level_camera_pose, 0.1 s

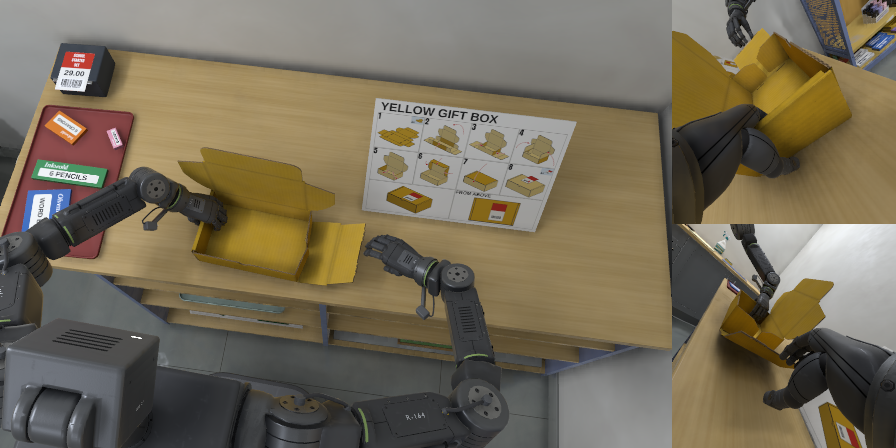R 99 1225 378, -42 86 28, -72 -50 48, 48, tips 13 9 105, 18 69 105, 3 69 105, -11 70 102, -23 71 91. L -297 1287 485, 1 100 0, -99 1 13, 21, tips 13 -22 105, 17 -55 106, 3 -57 106, -10 -57 102, -23 -59 92. Base. Camera 1303, 0 93 35, 100 0 0
R525806345458586528428450548048t500500500i500500500m500500500r500500500l500500500 L426822371501600500401501513021t500500500i500500500m500500500r500500500l500500500 B500500500

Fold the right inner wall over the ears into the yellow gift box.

R521810345456585528429448547048 L426823371500600500401500513025i500495501m500497501
